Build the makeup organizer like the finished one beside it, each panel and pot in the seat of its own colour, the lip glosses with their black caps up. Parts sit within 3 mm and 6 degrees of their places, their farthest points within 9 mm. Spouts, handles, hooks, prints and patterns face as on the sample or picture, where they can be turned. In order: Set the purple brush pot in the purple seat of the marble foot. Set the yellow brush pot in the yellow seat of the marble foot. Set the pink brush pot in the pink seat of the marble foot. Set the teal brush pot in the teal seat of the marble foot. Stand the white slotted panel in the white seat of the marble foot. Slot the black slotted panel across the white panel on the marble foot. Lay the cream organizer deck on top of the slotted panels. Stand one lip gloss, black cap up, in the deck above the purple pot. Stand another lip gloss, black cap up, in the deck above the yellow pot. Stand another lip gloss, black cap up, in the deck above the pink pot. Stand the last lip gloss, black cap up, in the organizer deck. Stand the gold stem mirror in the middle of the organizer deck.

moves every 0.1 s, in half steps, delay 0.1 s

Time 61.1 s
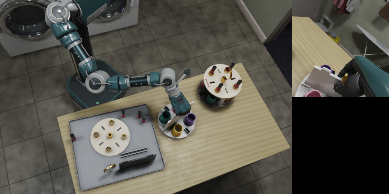C565 R565803374512599497559491420007t515531624i516562626m507545564r490542557l478542553e462774396

Rm500499507
R499492502m500500505r500498503l501499502
R499484502m500500505r500498503l500500502
R498466504r500499503
R497452505
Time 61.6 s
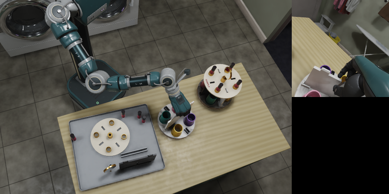C565 R565801374512599497559491420010t515529624i515565626m507543573r490539563l478540558e462773396

R497442505r500501501l501500501e508468489
R498440504r500501501
R498452504r500501501
R498468504r500501501
R500484504r500500501
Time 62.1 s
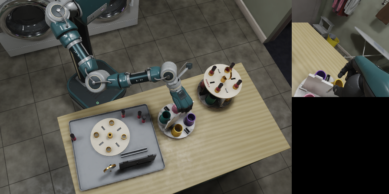C565 R564788374512599497559491420010t515529624i515565626m507543574r490540565l479540559e464767394

hold
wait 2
Rt500499500i500502500m500500501
Rt499490502i500512502m499499510r500499505l500499501
Rt499476502i501525501m498511532r499502527l501496513
Rt500466500i503532499m497540548r496528551l499508537
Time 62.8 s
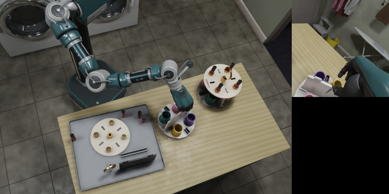C565 R564787374512599497559491420018t515524625i515572627m506542579r490539569l479539560e464766394

R499498502t501470498i504528497m498560540r498554550l495541547
Rt501479496i505516497m499553520r498564529l491562532
Ri503508498l494554509
Ri502503499m500511499l498528495
Rr500507498l500512494
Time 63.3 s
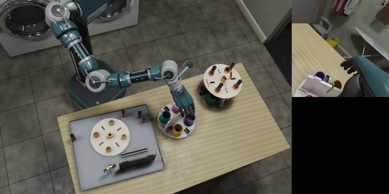C565 R564787374512599497559491420096t515489623i521604624m504604626r487603623l472596607e464766394

hold
hold
hold
hold
R493500496501500498500t500511502i500491501m500495500r500495500l500495503
R483500486502502496500t500516502i500486501m500489500r500489500l500490504
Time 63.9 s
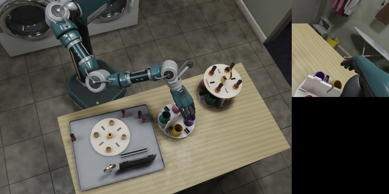C565 R564787373513599498559490420096t515489623i521604625m504606625r487606621l473600605e464767393

R464502469507504492500t500517501i500485501m500487500r500487500l500489504
R450502454509506487500t500513500i500488500m500488500r500488500l500492503
R433506439511510483500t500512500i500488500m500488500r500487500l500491501
R426506430512510482500t500513500i500488500m500488500r500487500l500488501
R422506426512510482500t500515500i500488500m500488500r500488500l500488500
